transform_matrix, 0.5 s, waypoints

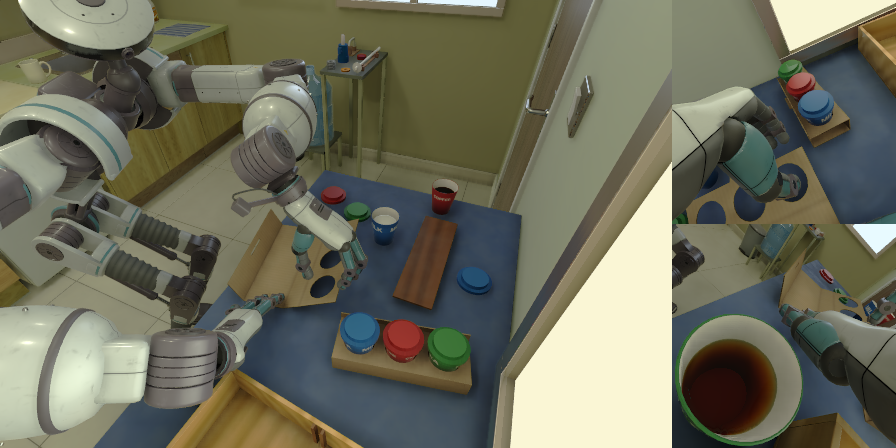R 537 -535 -17, 11 1 -99, 20 98 3, 36, tips 73 128 92, 38 178 119, 6 190 125. L 679 -423 101, -5 -11 -99, -98 22 3, 51, tips 21 -23 153, 30 -93 154, 6 -96 154. Camera 725 -859 631, -4 74 -67, 100 3 -3
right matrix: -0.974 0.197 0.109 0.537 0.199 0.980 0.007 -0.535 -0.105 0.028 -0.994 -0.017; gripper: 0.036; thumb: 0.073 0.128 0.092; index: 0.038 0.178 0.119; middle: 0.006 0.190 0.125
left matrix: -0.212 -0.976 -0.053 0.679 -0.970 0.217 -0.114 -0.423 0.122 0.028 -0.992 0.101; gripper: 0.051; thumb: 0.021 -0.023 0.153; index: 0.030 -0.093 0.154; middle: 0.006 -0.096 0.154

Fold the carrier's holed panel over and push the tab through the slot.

right matrix: -0.978 0.198 0.064 0.534 0.192 0.977 -0.089 -0.539 -0.080 -0.075 -0.994 -0.031; gripper: 0.021; thumb: 0.072 0.128 0.091; index: 0.038 0.177 0.119; middle: 0.008 0.163 0.147
left matrix: -0.211 -0.958 -0.196 0.672 -0.968 0.232 -0.093 -0.425 0.135 0.170 -0.976 0.052; gripper: 0.053; thumb: 0.021 -0.021 0.153; index: 0.030 -0.095 0.154; middle: 0.006 -0.095 0.154
